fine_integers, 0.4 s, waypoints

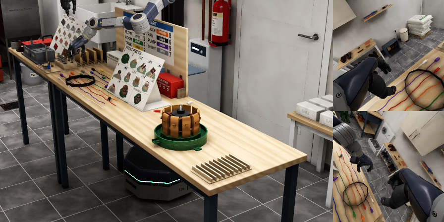R 500 -211 432, 0 0 -100, 87 50 0, 28, tips 15 17 125, 15 77 125, 6 44 74, -10 40 66, -21 39 60. L 559 -46 206, -7 -25 -97, -96 27 0, 45, tips 15 -17 124, 24 -77 125, 6 -77 125, -10 -40 66, -21 -39 59. Base. Camera 1754 2586 979, -53 -76 -37, -82 58 -1
50027,-21129,43159,15692,27209,-61,2827,1512,1697,12452,1485,7681,12504,597,4366,7437,-976,4035,6585,-2147,3917,5981,55934,-4612,20594,17710,-23275,2308,4492,1532,-1706,12407,2367,-7687,12502,607,-7710,12542,-1013,-4011,6604,-2134,-3923,5936,0,0,0

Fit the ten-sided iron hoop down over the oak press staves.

52588,-25074,33399,21746,23375,-116,2804,1494,1682,12451,1449,7635,12503,593,4330,7471,-976,4037,6592,-2130,3919,5991,55947,-4731,20590,17714,-23284,2295,4504,1546,-1680,12408,2364,-7696,12499,603,-7717,12538,-1020,-4030,6563,-2104,-3915,5940,1,-14,0
